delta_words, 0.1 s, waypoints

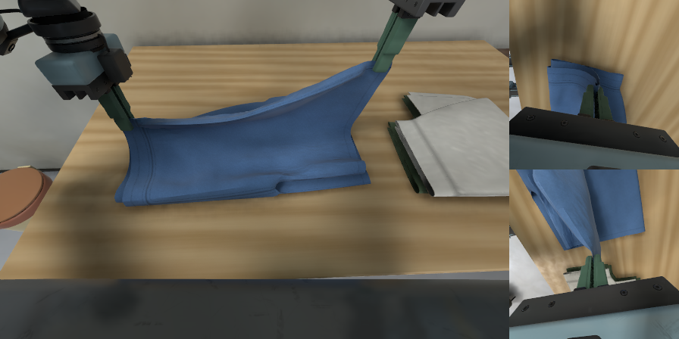R 205 172 314, 0 100 -9, 0 9 100, 3. L -232 248 258, 0 99 -15, -1 15 99, 5. Base. Head 0 58. Camera 1128, 0 85 53, 100 0 0

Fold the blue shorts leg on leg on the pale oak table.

R left 2 down 28 away 25 tipaway 1 close 3 L left 1 down 13 away 5 tipnear 3 close 5 B501500500 E500499
